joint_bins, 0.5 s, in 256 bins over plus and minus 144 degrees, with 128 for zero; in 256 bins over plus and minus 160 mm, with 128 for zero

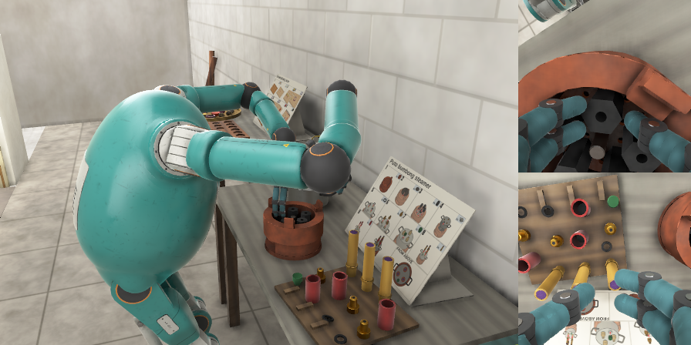R joints 85 76 -45 118 101 -103 -27, 417 -243 312, 0 2 -100, 0 100 2, 16, tips 0 -17 145, 12 16 147, -12 16 146. L joints 97 47 -88 115 -93 68 148, 368 35 120, -9 -13 -99, 50 85 -16, 31, tips 0 25 146, 12 -23 147, -12 -23 146. Torso joints 443. Base. Camera -86 -1190 769, 28 89 -37, 95 -31 -2

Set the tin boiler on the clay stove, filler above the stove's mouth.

128 128 128 128 128 128 128 32 128 128 128 128 128 128 128 128 128 138 124 130 127 133 136 132 126 128 138 128 128 116 128 128 117 128 128 128 128 128
